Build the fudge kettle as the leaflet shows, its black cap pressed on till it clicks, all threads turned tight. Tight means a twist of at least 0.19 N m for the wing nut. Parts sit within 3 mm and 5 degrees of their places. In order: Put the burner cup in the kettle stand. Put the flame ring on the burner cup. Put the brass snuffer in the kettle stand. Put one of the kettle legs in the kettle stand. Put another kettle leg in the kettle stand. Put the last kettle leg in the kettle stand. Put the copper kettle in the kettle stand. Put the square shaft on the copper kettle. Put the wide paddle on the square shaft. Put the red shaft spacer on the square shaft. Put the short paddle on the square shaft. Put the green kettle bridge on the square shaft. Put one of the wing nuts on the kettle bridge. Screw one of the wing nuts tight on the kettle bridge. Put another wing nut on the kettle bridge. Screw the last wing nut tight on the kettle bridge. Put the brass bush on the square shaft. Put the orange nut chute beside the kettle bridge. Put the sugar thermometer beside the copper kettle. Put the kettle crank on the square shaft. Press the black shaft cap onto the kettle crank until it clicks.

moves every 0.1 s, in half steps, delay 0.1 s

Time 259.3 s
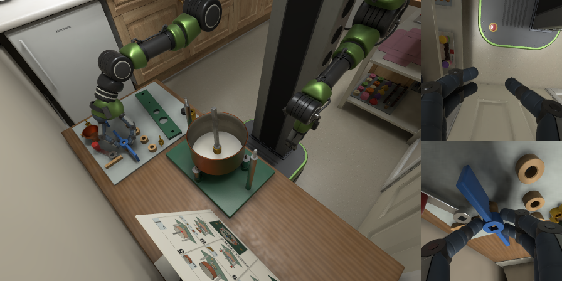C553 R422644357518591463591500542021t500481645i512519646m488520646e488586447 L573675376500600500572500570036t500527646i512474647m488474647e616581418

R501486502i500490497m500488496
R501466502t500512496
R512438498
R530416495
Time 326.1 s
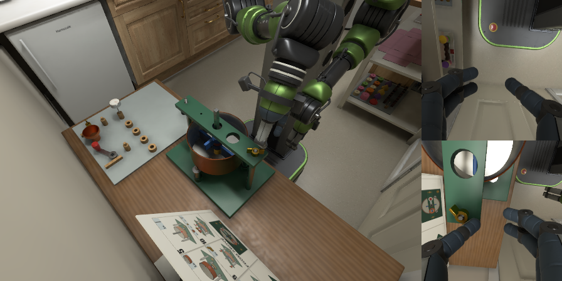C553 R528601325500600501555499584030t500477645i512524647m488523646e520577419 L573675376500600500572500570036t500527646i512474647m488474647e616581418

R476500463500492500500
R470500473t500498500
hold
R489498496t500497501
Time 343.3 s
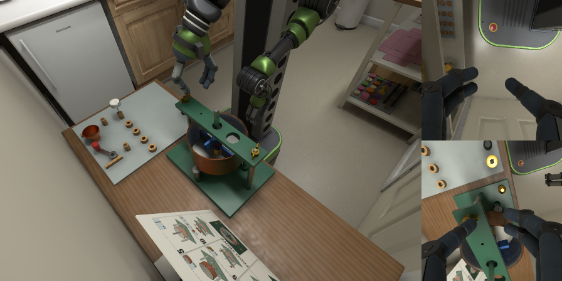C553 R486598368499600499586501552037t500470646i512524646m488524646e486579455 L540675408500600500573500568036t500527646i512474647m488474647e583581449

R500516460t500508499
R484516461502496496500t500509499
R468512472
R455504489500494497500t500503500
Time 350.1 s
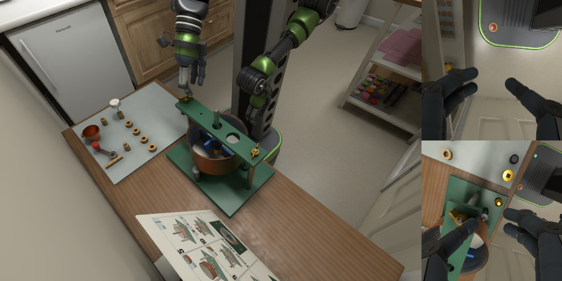C553 R483602372500600500534500594032t500474646i512523646m488523647e481584466 L539675408500600500573500568036t500527646i512474647m488474647e583581449

R500504457t500501500
R483504462
R469500474t500499500
R464498492
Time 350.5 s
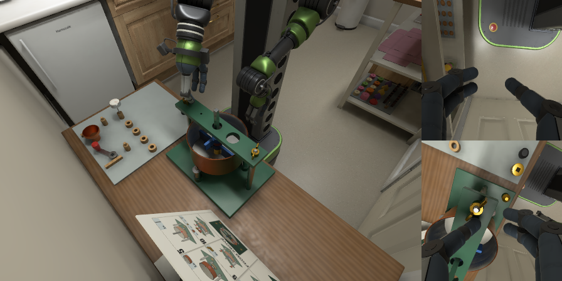C553 R483603365500600500532500595029t500477645i512523646m488523647e481582460 L540675408500600500573500568036t500527646i512474647m488474647e583581449

R464496505
R473496508498500501500t500496500
Rt500496500
Rt500496500
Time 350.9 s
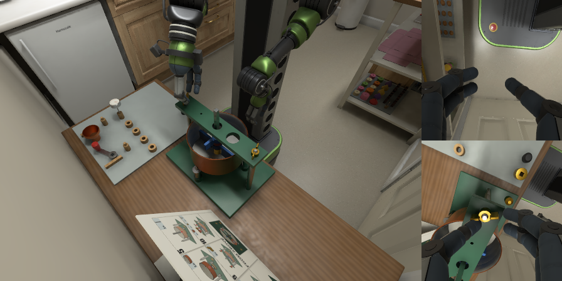C553 R480602364500600500531500595029t500477645i512523646m488523647e480582460 L540675408500600500573500568036t500527646i512474647m488474647e583581449

Rt500496501
Rt500496501
Rt500496501
Rt500496501
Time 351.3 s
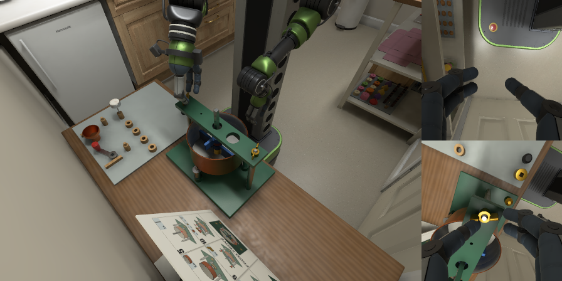C553 R480602364500600500530500595030t500476645i512523646m488523647e480582460 L540675408500600500573500568036t500527646i512474647m488474647e583581449

Rt500496501
R489498502t500492500i500504500m500504500
R499498498t500491500
R505498496t500490500i500503500
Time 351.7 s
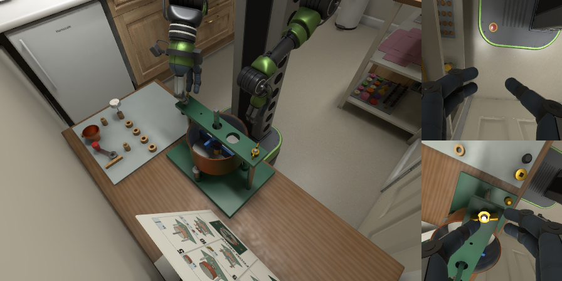C553 R480602364500600500531500595032t500475645i512525647m488525647e480582460 L540675408500600500573500568036t500527646i512474647m488474647e583581449

R508498493
R507486499500506500500
R504460507500508500500t500501500
R495456534500526500500t500504500
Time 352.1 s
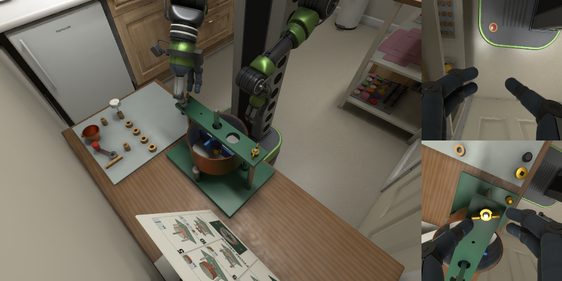C553 R481601364500600500533500594043t500466645i512527647m488527647e480581459 L539675408500600500573500568036t500527646i512474647m488474647e583581449

R484480570500552500500t500505500
R477524595500572500500t500504500
R475560599498576501500
R476588588500568500500
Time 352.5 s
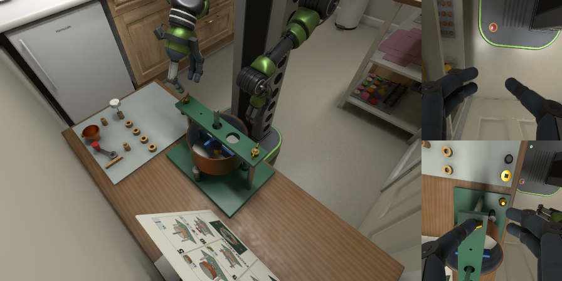C553 R479600374500600500559500581039t500471645i512527647m488527647e481583463 L540675408500600500573500568036t500527646i512474647m488474647e583581449

R480606574501558502500
R485618556501544502500
R490626538501530502500
R494620524500518500500
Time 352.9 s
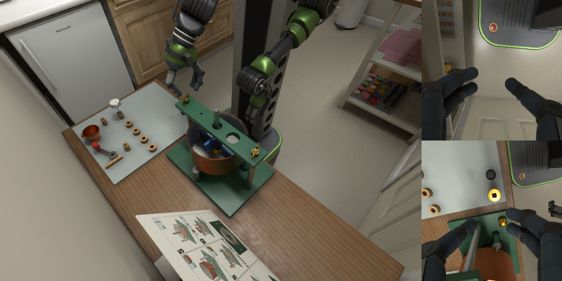C553 R475618386500600500582500557038t500472645i512527647m488527647e480588476 L540675408500600500573500568036t500527646i512474647m488474647e583581449

R498606513
R499578508
R500544503
hold
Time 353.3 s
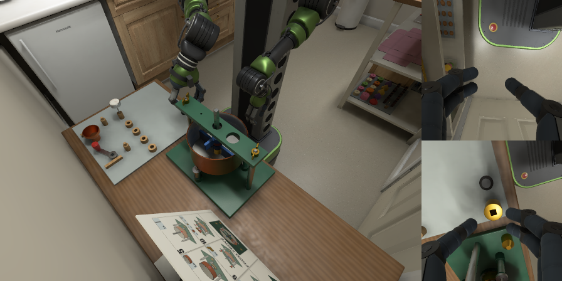C553 R475635388500600500585500552038t500472645i512527647m488527647e479589482 L540675408500600500573500568036t500527646i512474647m488474647e583581449

hold
hold
R501518504500492500500
R501536504500488500500
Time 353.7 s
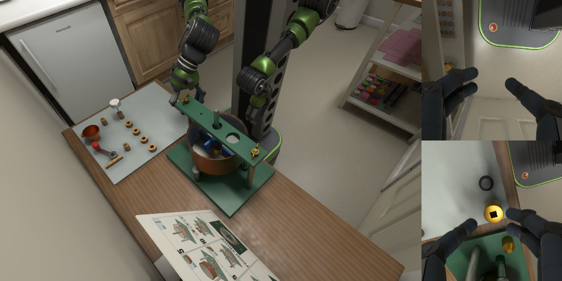C553 R475636388500600500585500552038t500472645i512527647m488527647e479589482 L540675408500600500573500568036t500527646i512474647m488474647e583581449

R501546504500488500500
R500542503
R500528503
hold
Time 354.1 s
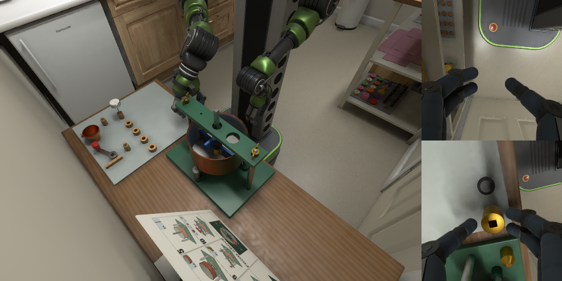C553 R475643388500600500582500557038t500472645i512527647m488527647e479590484 L540675408500600500573500568036t500527646i512474647m488474647e583581449

hold
hold
hold
Rt500505500i500495500m500495500
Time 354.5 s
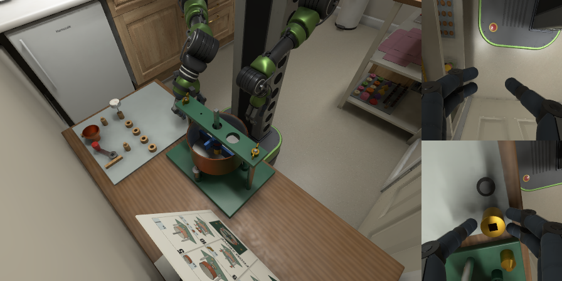C553 R475645388500600500582500558038t500472645i512527647m488527647e479590484 L540675408500600500573500568036t500527646i512474647m488474647e583581449

hold
Rt500505500i500495500m500495500
Rt500505500i500495500m500495500
Rt500503499i500497499m500497499
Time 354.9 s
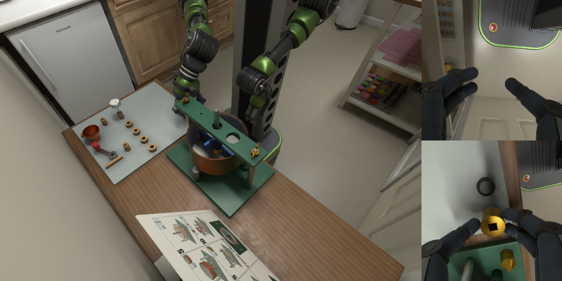C553 R475645388500600500582500558028t500477645i512522647m488522647e479590484 L540675408500600500573500568036t500527646i512474647m488474647e583581449

Rt500517494i500487496m500486496
Rt500530484i500477490m500476489
Rt500535480i500473488m500471487
R501484502t500531482m500472487
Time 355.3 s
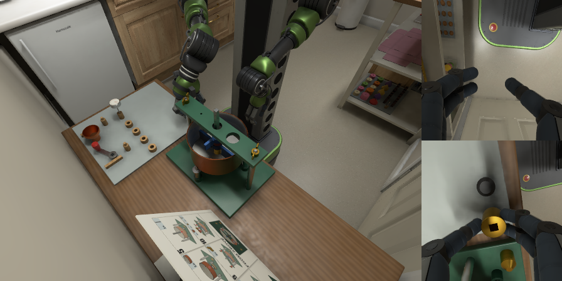C553 R475645388500600500582500558022t500481644i512519646m488520646e479590484 L540675408500600500573500568036t500527646i512474647m488474647e583581449

R501460502t500530484m500471487
R504430499
R510400496500498500500
R519382491500496500500
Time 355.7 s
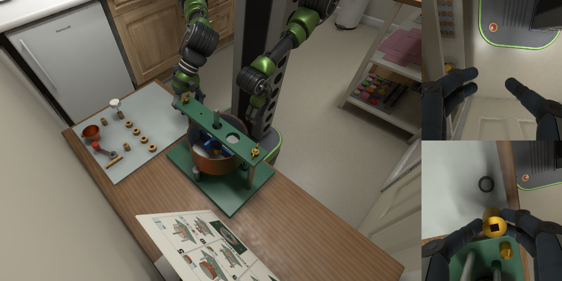C553 R475637388500600500582500558021t500482643i512519646m488520646e479590484 L540675408500600500573500568036t500527646i512474647m488474647e583581449

R532374485500492500500
R550380478500490500500
R567390470500486500500
R578402458500484500500
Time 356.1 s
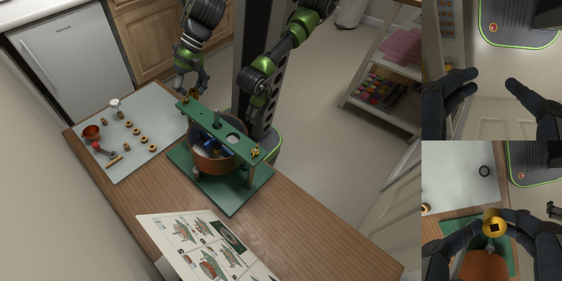C553 R481617385500600500579500561021t500482643i512519646m488520646e481588478 L539675408500600500573500568036t500527646i512474647m488474647e583581449

R583412446500484500500
R574416430500488500500
R561420415
R543422404
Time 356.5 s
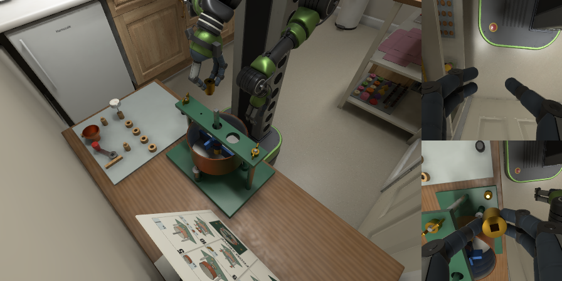C553 R495602375499600500573501568021t500482643i512519646m488520646e486583465 L540675408500600500573500568036t500527646i512474647m488474647e583581449

R525426395502500499500
R513430390500504500500t500529485
R503432385500506500500
R499438392
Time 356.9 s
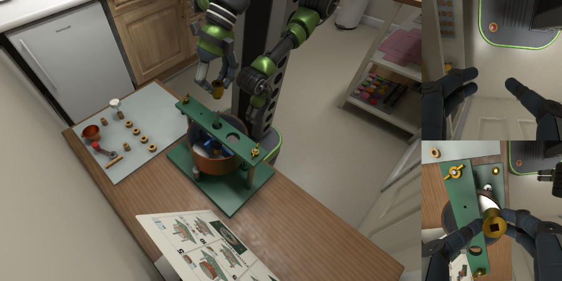C553 R499590356499600501574500567021t500482643i512519646m488520646e492572446 L540675408500600500573500568036t500527646i512474647m488474647e583581449

R498446406499506498500
R497460433
R498476464
hold
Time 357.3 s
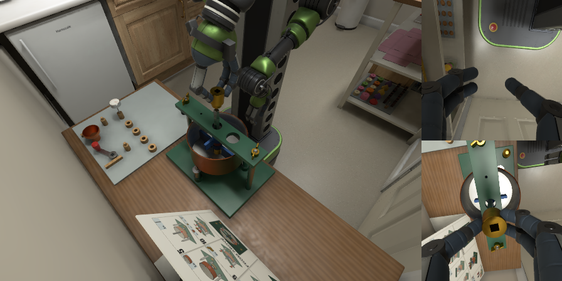C553 R499582341500600501576499565021t500482643i512519646m488520646e494558431 L540675408500600500573500568036t500527646i512474647m488474647e583581449

hold
hold
R497506505502500493500
R495514507505498488500
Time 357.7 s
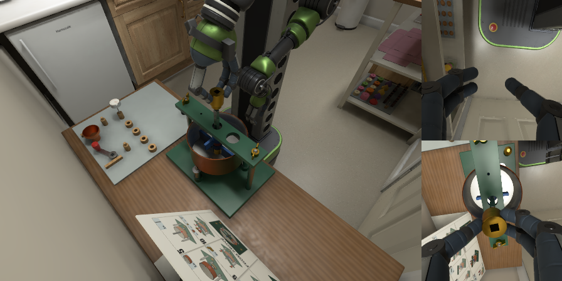C553 R499581340500600501576500565021t500482643i512519646m488520646e494556430 L540675408500600500573500568036t500527646i512474647m488474647e583581449

R492520507505498488500
R497518505
R498516504
R501514504
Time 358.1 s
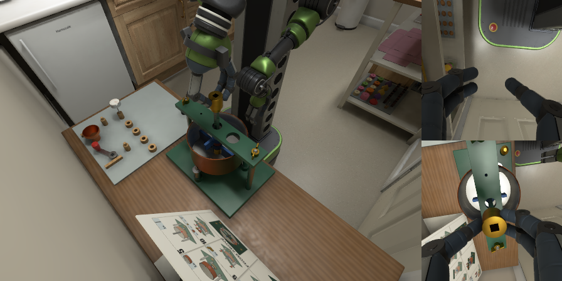C553 R498585340506600503575493566021t500482643i512519646m488520646e491557430 L539675408500600500573500568036t500527646i512474647m488474647e583581449

hold
R500504503t500528486i500473488m500470486
hold
hold
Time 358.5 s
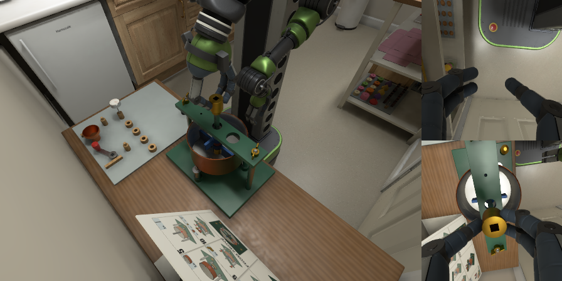C553 R498587340506600503575493566021t500482643i512519646m488520646e491558431 L540675408500600500573500568036t500527646i512474647m488474647e583581449

hold
hold
R501520504500504500500
R503542503499506498500
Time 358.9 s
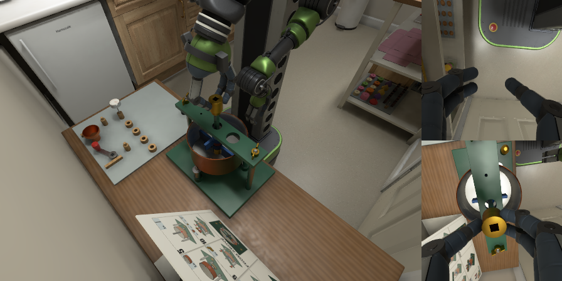C553 R498587340506600503575493565021t500482643i512519646m488520646e491558431 L540675408500600500573500568036t500527646i512474647m488474647e583581449

R503560503500508497500
R501558502499506498500t500528487i500474488m500471486
R500544503
R500524503
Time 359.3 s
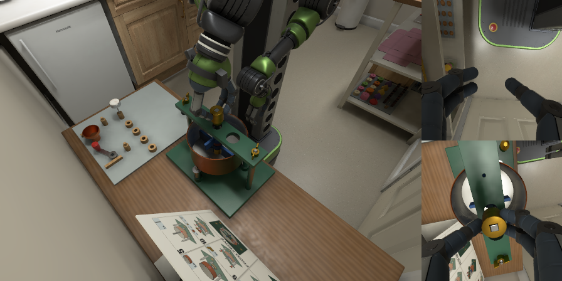C553 R498596340507600503578493562021t500481644i512519646m488520646e491559432 L540675408500600500573500568036t500527646i512474647m488474647e583581449

R500512503
R500508503
R500510503
R500510503
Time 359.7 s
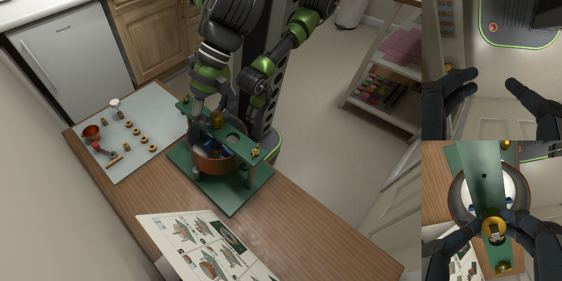C553 R498599340507600502578493562021t500481644i512519646m488520646e491560433 L540675408500600500573500568036t500527646i512474647m488474647e583581449

R500512503
hold
hold
hold
